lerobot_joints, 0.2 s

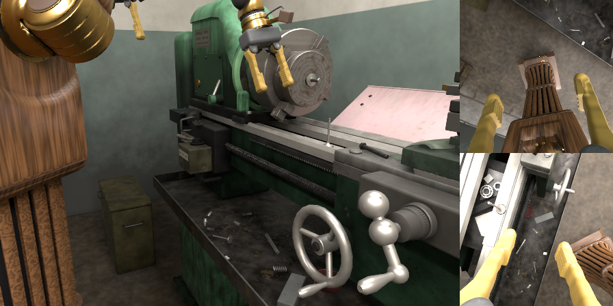R joints 145 -8 -45 112 11 -40 -90, 345 -503 486, -16 -36 -92, -74 66 -13, 58. L joints 150 -13 43 73 -13 -76 46, 426 -61 602, 0 0 -100, 0 -100 0, 100. Torso joints 391. Camera -420 -651 538, 92 30 -27, 31 -95 -1
{"right_j1.pos": 144.5, "right_j2.pos": -7.6, "right_j3.pos": -44.8, "right_j4.pos": 112.0, "right_j5.pos": 10.6, "right_j6.pos": -40.3, "right_j7.pos": -89.7, "right_grip.pos": 58, "left_j1.pos": 150.3, "left_j2.pos": -12.6, "left_j3.pos": 43.3, "left_j4.pos": 73.2, "left_j5.pos": -12.8, "left_j6.pos": -76.5, "left_j7.pos": 46.4, "left_grip.pos": 100, "t1.pos": 390.6}

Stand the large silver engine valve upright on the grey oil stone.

{"right_j1.pos": 135.8, "right_j2.pos": -4.7, "right_j3.pos": -43.8, "right_j4.pos": 109.2, "right_j5.pos": 2.3, "right_j6.pos": -25.1, "right_j7.pos": -101.6, "right_grip.pos": 52, "left_j1.pos": 150.2, "left_j2.pos": -12.7, "left_j3.pos": 43.3, "left_j4.pos": 73.0, "left_j5.pos": -12.8, "left_j6.pos": -76.6, "left_j7.pos": 46.4, "left_grip.pos": 100, "t1.pos": 390.9}
